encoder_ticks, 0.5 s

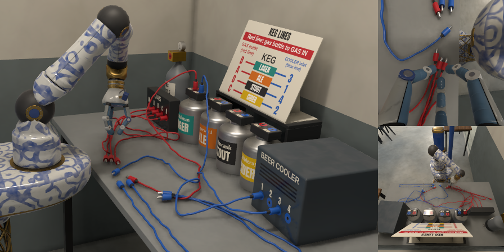R joints 14 39 62 116 -42 76 -80, 352 140 871, -17 -36 -92, -88 47 -2, 22, tips 0 -19 147, 16 9 147, -16 9 147. Torso joints 465. Base. Camera -202 -1406 1478, 46 83 -33, 88 -46 6
2208,2496,2758,3366,1574,2916,1133,22,0,-19,147,16,9,147,-16,9,147,465,0,0,2048

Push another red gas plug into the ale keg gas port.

2187,2522,2742,3371,1555,2902,1135,22,0,-19,147,16,9,147,-16,10,147,465,0,0,2048
